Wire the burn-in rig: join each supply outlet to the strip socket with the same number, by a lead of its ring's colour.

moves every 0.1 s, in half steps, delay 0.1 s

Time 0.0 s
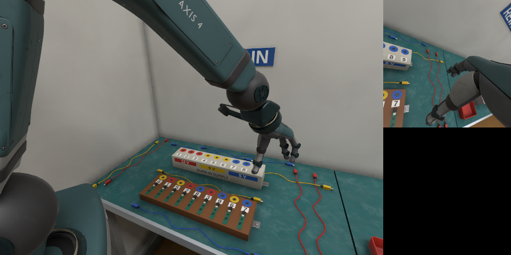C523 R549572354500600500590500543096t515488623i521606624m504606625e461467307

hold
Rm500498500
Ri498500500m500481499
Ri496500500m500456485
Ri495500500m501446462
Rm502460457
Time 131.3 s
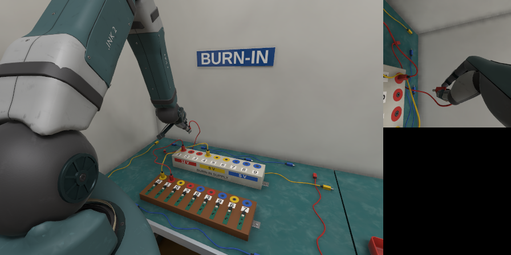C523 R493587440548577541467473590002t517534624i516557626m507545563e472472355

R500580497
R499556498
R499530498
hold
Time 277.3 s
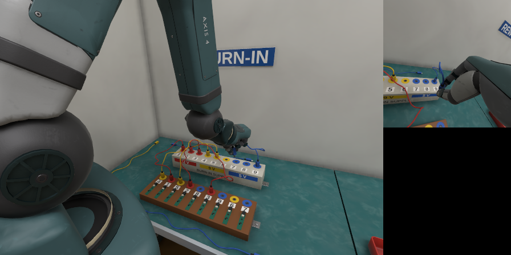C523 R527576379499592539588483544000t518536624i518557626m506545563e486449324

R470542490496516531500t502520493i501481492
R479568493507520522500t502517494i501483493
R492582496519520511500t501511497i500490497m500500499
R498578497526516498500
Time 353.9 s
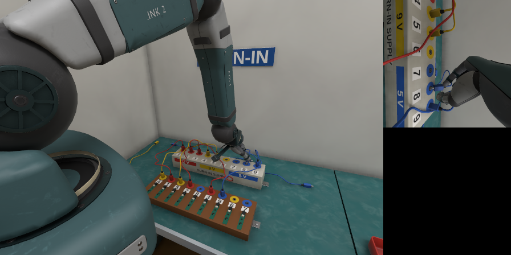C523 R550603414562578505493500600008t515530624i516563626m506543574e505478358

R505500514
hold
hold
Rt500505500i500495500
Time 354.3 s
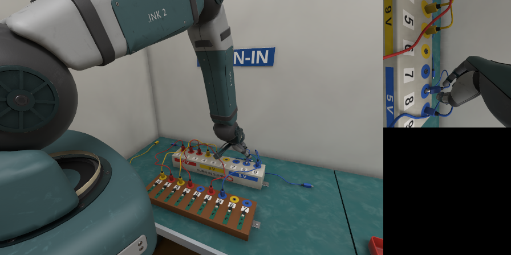C523 R552603417562578505492500600008t515530624i516563626m506543574e505478358

hold
Rt500505500i500494500
Rt500505500i501494500
Rt500505500i501494500
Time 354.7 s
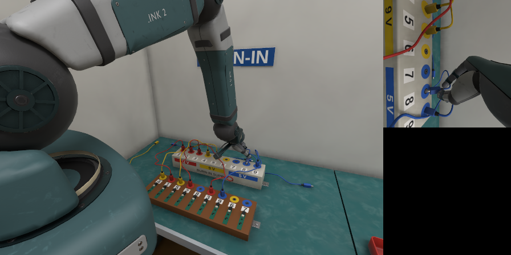C523 R551603417562578505492500600001t515535624i516558626m506543574e505478358

Rt500505500i501494500
Rt501504499i501494499
Rt501508498i501490497m500500498
Rm500500497
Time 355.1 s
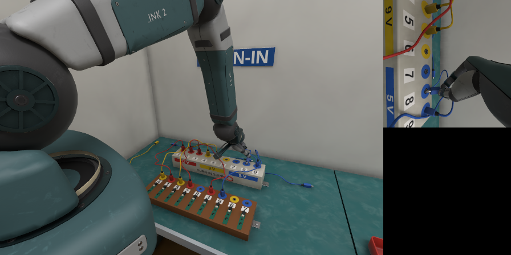C523 R551603417562578505492500600000t515540624i517552626m506543574e505478358

Rt501507498m500500497
Rt501505499i501496499m500500497
Rt501506499
hold
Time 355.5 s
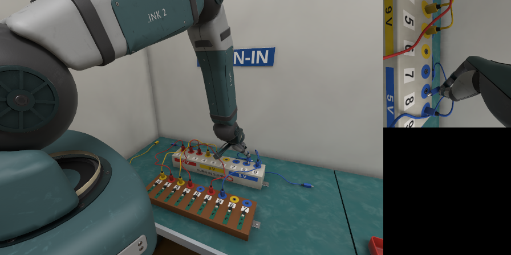C523 R551603417562578505492500600000t514540625i517550625m506544570e505478358

Rt501505499i500498499m500500501
Rt501505499m500500502
Rt501504499i499500500m500500502
Rt501502499i499502500m500500502
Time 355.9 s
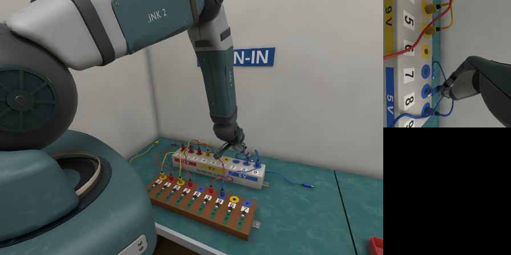C523 R551603417562578505492500600000t514539625i517550625m506543571e505478358

Rt501497499i499506501m500500502
Rt501492499i499511500m500500502
Rt501491500i498515501
Ri499509499m500500501
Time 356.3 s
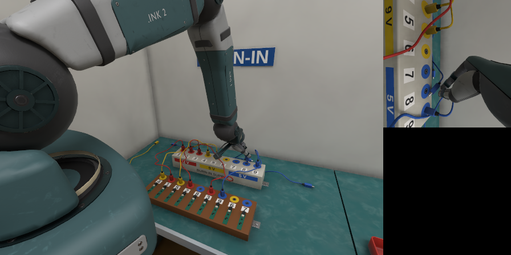C523 R551603417562578505492500600000t515535624i516557626m506543574e505478358

Rt500497500
hold
hold
R498500494
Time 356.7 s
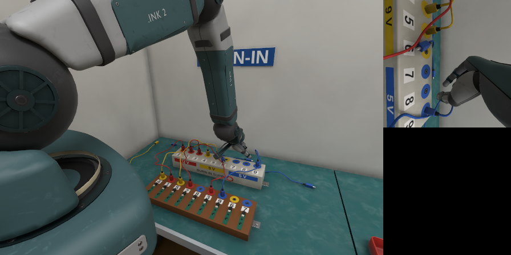C523 R551603417562578505492500600008t515531624i515563625m506544574e505478358

R492498483
R488498479
R487498477
R492498483
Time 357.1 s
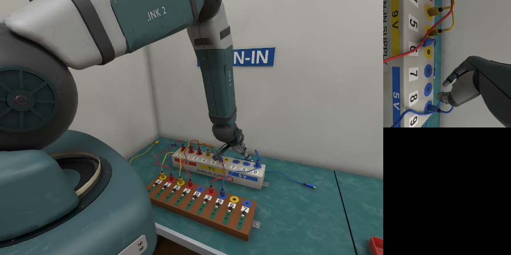C523 R550603413562578505493500600008t515531624i515563625m506544574e504477357

hold
hold
Rt500499500i500502500
Rt500496500i500504500
hold
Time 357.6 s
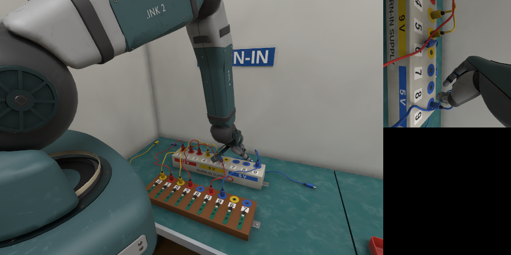C523 R549603412563578505493500600010t515529624i516564625m506544574e505476357

hold
hold
R494490499
R483470498500498500500
R478452497500496500500
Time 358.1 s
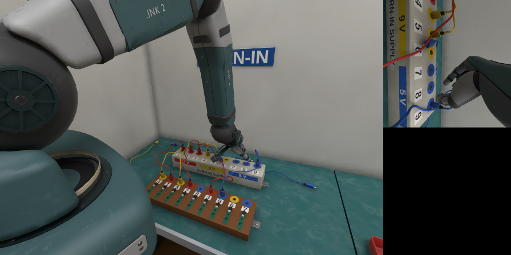C523 R548601412562578505492500600013t515527624i516566625m506544574e503474357

R479442499
R487440500500498500500
R494438499499498498500
R499426498499498496500
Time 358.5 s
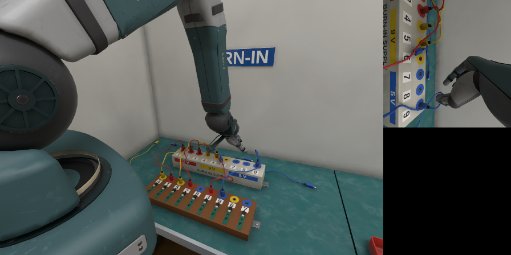C523 R544589412563578506490500600013t515527624i516566625m506544574e499463353

R503408498502496493500
R527416492503500490500
R559444482501504489500
R584478475501510489500
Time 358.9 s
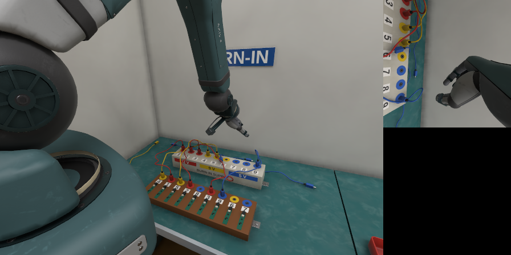C523 R548572410567574508489499599013t515527624i516566625m506544574e497452345

R598506472501512489500
R602522472500512490500
R601526470500512490500
R601526470500512490500
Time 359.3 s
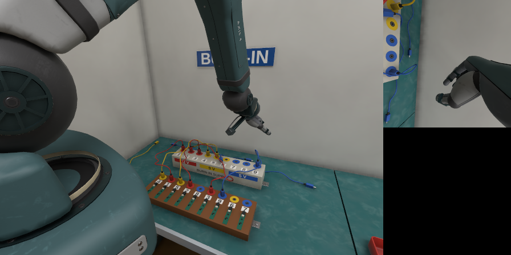C523 R568574405572569502497500600013t515527624i516566625m506544574e506458343

R602526469500512490500
R602526469500512490500
R600526468500512490500
R592536472500510490500
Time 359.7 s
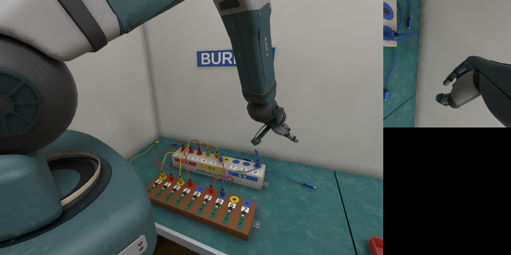C523 R589579398577564495506500600013t515527624i516566625m506544574e516468341

R582552475499508488500
R557572481499504488500
R525590490498500491500
R504588499499498493500
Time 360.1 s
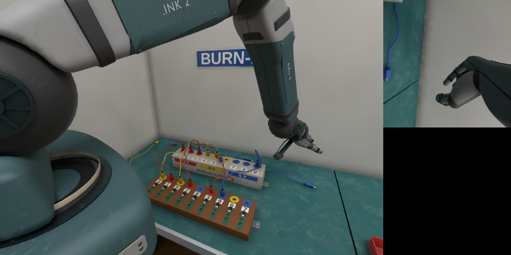C523 R604591394581558491511500599013t515527624i516566625m506544574e524485342

R498568501499498496500
R497540500
R497516500
hold
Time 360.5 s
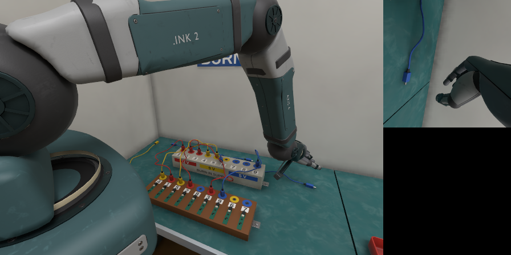C523 R605603393582556492510500600013t515527624i516566625m506544574e526494343

hold
R498504501
R497522500
R495544496
